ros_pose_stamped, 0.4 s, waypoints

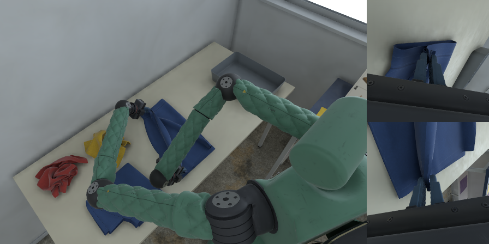R 464 250 41, 29 -64 -71, 29 -65 70, 10. L 918 307 38, 28 -65 -71, 29 -65 71, 7. Base. Camera -51 439 1219, 55 -21 -81, -36 -93 -1
right_pose: {position: {x: 0.4636, y: 0.2501, z: 0.0406}, orientation: {x: 0.905, y: 0.191, z: 0.081, w: 0.372}}
right_gripper: {position: 0.0101}
left_pose: {position: {x: 0.9180, y: 0.3071, z: 0.0376}, orientation: {x: 0.905, y: 0.190, z: 0.078, w: 0.373}}
left_gripper: {position: 0.0070}
base: {forward: 0.0000, left: 0.0000, turn_left: 0.000}

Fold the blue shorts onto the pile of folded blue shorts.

right_pose: {position: {x: 0.4623, y: 0.2502, z: 0.0377}, orientation: {x: 0.905, y: 0.191, z: 0.081, w: 0.372}}
right_gripper: {position: 0.0058}
left_pose: {position: {x: 0.9188, y: 0.3057, z: 0.0378}, orientation: {x: 0.904, y: 0.191, z: 0.079, w: 0.374}}
left_gripper: {position: 0.0074}
base: {forward: 0.0002, left: 0.0005, turn_left: 0.000}
